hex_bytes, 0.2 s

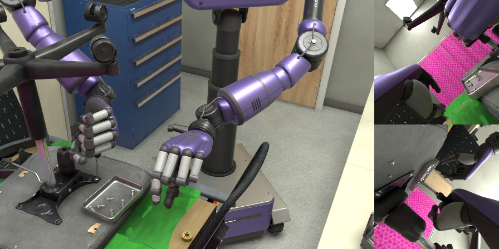R -332 691 982, -54 -8 -84, 84 2 -55, 0, tips 61 114 179, 36 73 111, 9 70 111, -18 66 103, -39 65 96. L -46 813 920, -23 71 -67, 32 70 64, 24, tips 26 -47 218, 36 -117 220, 4 -76 130, -17 -70 115, -37 -68 104. Camera 1605, 1 52 86, 100 -2 0

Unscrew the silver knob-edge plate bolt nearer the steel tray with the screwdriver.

7FD8B880065981080DFFF800800800800800800800800800800800800800800800800800800800800800DB8800800800800800800800800800800800800800800800
